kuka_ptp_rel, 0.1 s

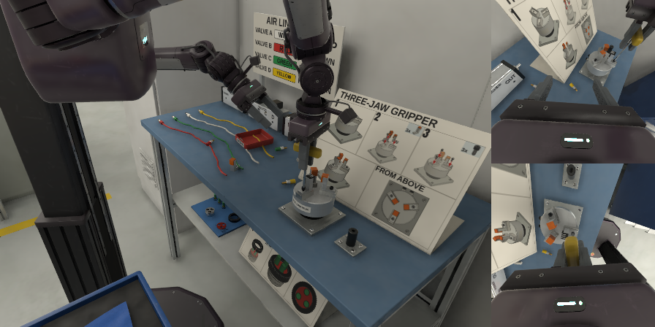R joints 106 11 -127 93 -56 14 34, 474 -48 179, 0 0 -100, -69 -73 0, 17. L joints -29 37 3 133 -36 -31 -138, 427 167 204, 67 -42 -61, -52 -85 0, 80. Torso joints 894. Base. Camera 270 -707 581, 8 85 -51, 100 -9 0

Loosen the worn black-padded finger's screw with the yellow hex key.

R: PTP_REL {A1 -0.31, A2 -0.21, A3 0.45, A4 -0.09, A5 -0.85, A6 -0.52, A7 -11.02}
R: GRIP(0.0)
L: PTP_REL {A1 -0.02, A2 -0.02, A3 -0.03, A4 -0.05, A5 0.05, A6 0.03, A7 -0.08}
